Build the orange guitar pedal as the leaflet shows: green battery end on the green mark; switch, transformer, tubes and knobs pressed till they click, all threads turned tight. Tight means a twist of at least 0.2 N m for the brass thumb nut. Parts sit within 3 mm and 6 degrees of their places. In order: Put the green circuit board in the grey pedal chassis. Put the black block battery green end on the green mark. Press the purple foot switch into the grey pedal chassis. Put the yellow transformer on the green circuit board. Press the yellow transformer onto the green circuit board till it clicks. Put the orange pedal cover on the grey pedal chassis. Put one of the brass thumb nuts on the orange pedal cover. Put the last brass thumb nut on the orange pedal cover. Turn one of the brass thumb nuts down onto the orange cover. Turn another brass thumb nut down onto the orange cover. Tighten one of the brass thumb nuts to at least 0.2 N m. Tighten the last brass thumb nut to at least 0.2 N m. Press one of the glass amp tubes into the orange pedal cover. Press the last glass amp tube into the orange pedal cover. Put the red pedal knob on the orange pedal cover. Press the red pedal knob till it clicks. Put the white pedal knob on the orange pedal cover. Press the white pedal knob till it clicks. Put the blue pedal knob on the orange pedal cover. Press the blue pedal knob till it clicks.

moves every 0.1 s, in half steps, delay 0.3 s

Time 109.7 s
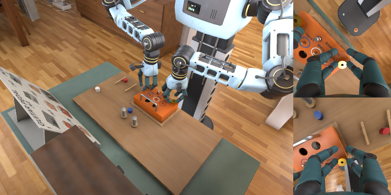C545 R506643414492600497469500595017t519483631i519517631m481519632r481482632e466578477 L536643396500600509600500499020t519518631i519482631m481483631r481518631e606589362

R513500520501656502500 L516498482499656498500m500504500e485464484
R516500518501656502500m500494498r500503499 L512498480499656498500m500503500e486466485
R518500514501656502500 L507498479499658498500
R522500508500656500500r500503498 L501498479499658498500m500503499
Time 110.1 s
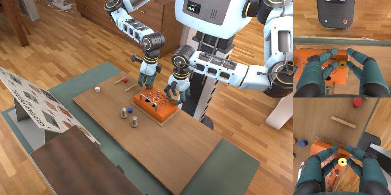C545 R506643417493600503538500592017t519483631i519516631m481519632r481482632e468583479 L539643395505600507575500434020t519518631i519482631m481483631r481519631e605584359

R522500503500656500500m500493497r500504498 L497498480500658500500r500491498
R523498500500656500500 L492498481499658498500
R522498496500658500500 L488498484499658498500r500491497
R521498491500658500500m500493498 L485498487499658498500
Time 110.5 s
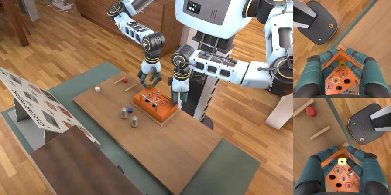C545 R509643420498600508598500520018t519483631i519517631m481518632r481482631e472589481 L541643391508600499488500401020t519518631i519482631m481483631r481519631e603578357

R517498486500656500500r500505498 L481498492500656500500r500491497
R513500485500656500500r500506498 L479498496500656500500
R510500487500630500500t500492500i500508500m500502499r500497499 L483498501500632500500t500507500i500493500m500495499r500499498e489472493
R507500492498584501500m500504499r500496499 L488498501500586500500m500493499r500500498
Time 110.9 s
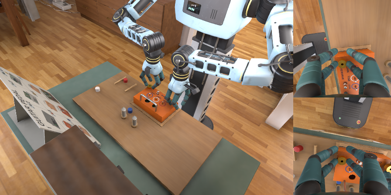C545 R513643419505600507579500438018t519483631i519517631m481518631r481481631e476596483 L538643388505600493416500445020t519518631i519482631m481482631r481518632e601574356

R503498498498542501500m500505499r500496499 Lm500493499r500502498
Rm500505499r500496500 L500498500500516500500m500496500r500502499
Rm500504501 Lr500503499
L503500500r500505501
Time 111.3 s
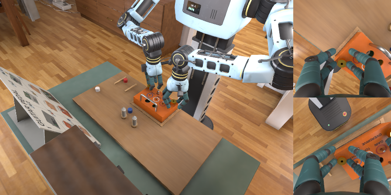C545 R515643416508600502525500403031t519476631i519523631m481520630r481478631e481602485 L536643387499600491400500508031t519524631i519477631m481477631r481519630e600570355

L501500502
hold
hold
R499498508500452500500 L508498501500452500500
R495498514500404500500 L517498502500404500500
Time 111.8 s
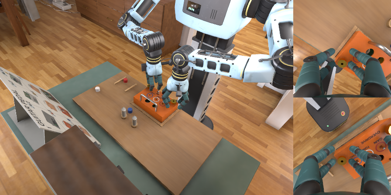C545 R515643416508600502521500402034t519475631i519525631m481525631r481475631e482602485 L536643387499600491401500512033t519525631i519475631m481475631r481524630e600569354

R489498519500366500500 L521498504498368501500
R486496518500352500500 L522498508500352500500
R484496515502346499500 L518498514500346500500
R480498510502346499500 L516498518500344500500
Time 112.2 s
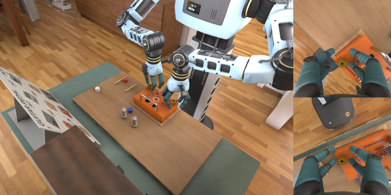C545 R514643417508600503540500409034t519475631i519525631m481525631r481475631e480601484 L536643387501600492400500491034t519525631i519475631m481475631r481524631e600570355

R478500507501344502500 L513498520499344498500e505526509
R477500503500344500500 L510500523499344498500e505524509
R478498497500344500500 L504500525500344500500
R481498492500344500500 L499500524500344500500
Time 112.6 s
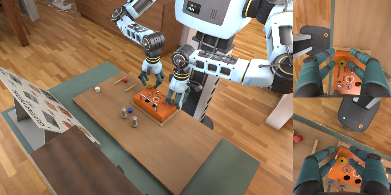C545 R511642420502600508598500479034t519475631i519525631m481525631r481475631e475594482 L540642389507600496448500414034t519525631i519475631m481475631r481524631e602575356

R483498488501344502500 L494500522500344500500
R486498485501344502500 L490500520500344500500
R489500483500346500500 L486500518500344500500
R494500479500346500500 L484502515500346500500
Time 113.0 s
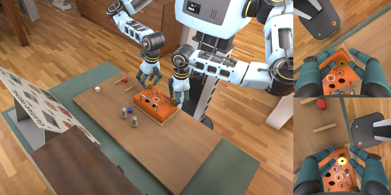C545 R508642419495600506579500561034t519475631i519525631m481525631r481475631e470587480 L540642393508600502532500405034t519525631i519475631m481475631r481524631e604579358

R498502478500344500500 L480502510500346500500
R504500479498352501500t500505500i500495500m500495500r500504500 L481502505501352502500t500494500i500506500m500504501r500496501e511526514
R505500486498392501500 L487502503501392502500m500504501
R504498492500438500500t500505500i500495500m500495500r500504500 L494500502500438503500t500494500i500506500m500505500r500496500
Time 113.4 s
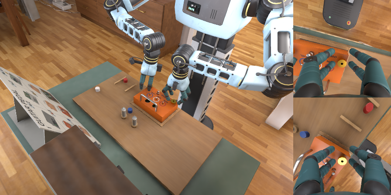C545 R506643416492600502517500599034t519475631i519525631m481525631r481475631e468581478 L538642396504600507588500452034t519525631i519475631m481475631r481524631e605585360

R502500499t500504500i500495500m500495500r500504500 Li500504500m500506500r500495500
Rt500503500r500504501 Lt500491497i500513496m500513496r500487496
Rt500503499i500495498m500495498r500504499 L500500503500498500500t500499500i500502500m500503500r500497500
Rt500511496i500483493m500482493r500516494
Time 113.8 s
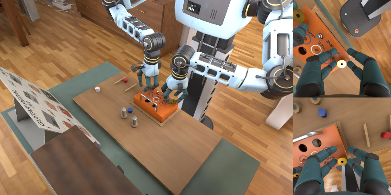C545 R506643413492600496451500587023t519480631i519520631m481520631r481479631e466577477 L535643396498600509598500518021t519518631i519481631m481479631r481521631e607588362

Rt500517492i500473486m500472486r500527487 Lm500502500
R501498502497508500500i500478488 L503500500500508500500m500503499
R499498508497548500500t500491504i500512506m500500501r500501501 L508500501500548500500r500498500
R498498514500594500500i500514506m500501501 L516500500500594500500i500499500m500504499
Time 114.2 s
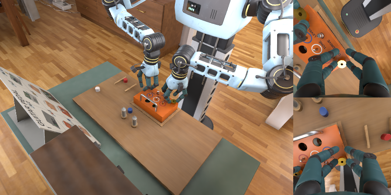C545 R506643413492600496449499586003t519489628i519509628m481517631r481482630e466577477 L535643396498600508598500520015t519516631i519485631m481481632r481518631e607589362

R499498521500630500500r500501501 L520498497500630500500
R503500523500648500500 L522498493500646500500r500497499
R506500523500654500500 L520498490499652498500m500504499
R510500523500656500500m500497499r500503499 L517500486499654498500m500505499r500496499
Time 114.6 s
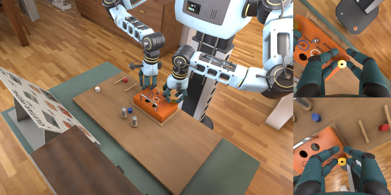C545 R506643414492600497468500595008t519486630i519510629m481518632r481481631e467578477 L536643396500600509600500499017t519517631i519484631m481481631r481518632e606587361

R515500519500656500500 L515500483499656498500
R518500516501656502500m500496499 L511500481500656497500e486466485
R521500511503656500500r500504499 L507498479500656497500m500506498e486464485
R523500507502656499500m500495499 L501498479500656497500r500496499e485464487
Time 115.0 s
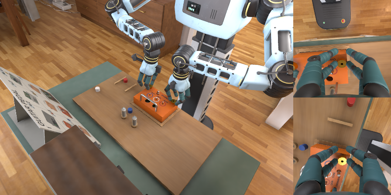C545 R507643418493600504558500582017t519483631i519517631m481519632r481482632e469584479 L540643394507600505559500419018t519517631i519483631m481482632r481518632e605583359

R524500504500656500500m500495498 L497498480500656500500r500495498e486464488
R524500499500656500500 L492498481500656500500m500506498
R522500493500656500500m500495498r500505498 L486498483500656500500
R520500490500656500500m500494498 L485498487500656500500m500506498r500494498
